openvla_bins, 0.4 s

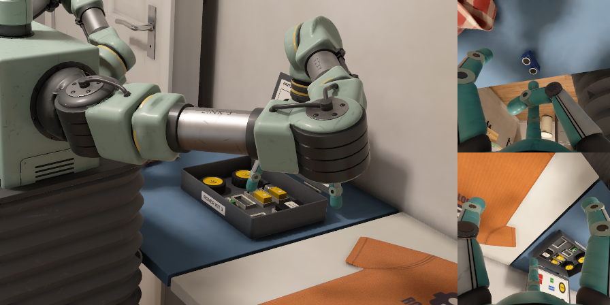R 119 51 1286, -6 93 37, -66 -31 68, 142, tips 0 -82 147, 71 41 147, -71 41 147. L -285 8 1684, -20 85 49, 67 48 -56, 61, tips 0 -28 102, 63 -36 147, -13 -8 146. Base. Camera 1494, 6 -93 -37

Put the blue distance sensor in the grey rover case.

128 128 128 128 128 128 255 128 128 128 128 128 128 128 128 128 128 128 128 128 128 128 110 128 128 128 126 129 128 126 126 128 128 128 128
